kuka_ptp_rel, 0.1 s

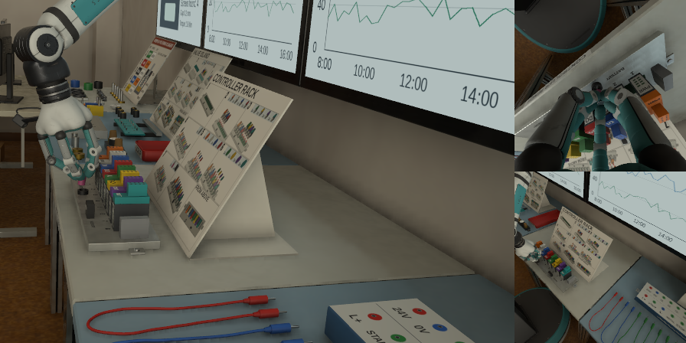R joints -32 98 133 9 -68 25, 190 36 840, 32 2 -95, 95 3 32, 11, tips 0 -12 146, 11 -4 147, 9 11 146, -9 12 147, -12 -4 147. Torso joints 983. Base. Camera 124 -1185 1160, 32 92 -24, 95 -31 9

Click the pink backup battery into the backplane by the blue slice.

PTP_REL {A1 0.62, A2 0.02, A3 -0.08, A4 -0.19, A5 -0.02, A6 -0.52}
GRIP(0.0)
